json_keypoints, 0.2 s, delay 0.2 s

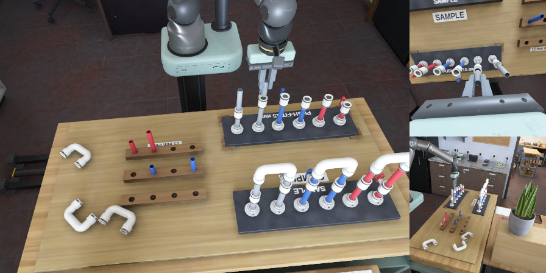R 472 211 219, 0 0 -100, 0 -100 0, 13. Base. Camera 1077 13 803, -60 2 -80, 8 100 -4
{"arm": {"points": [472.0, 210.6, 338.7, 472.4, 227.5, 218.7, 472.5, 194.3, 218.6]}, "base": [0.0, 0.0, 0.000]}

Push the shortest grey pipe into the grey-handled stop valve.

{"arm": {"points": [472.9, 210.2, 319.4, 473.3, 220.5, 199.4, 473.4, 200.3, 199.3]}, "base": [0.0, -0.2, 0.000]}
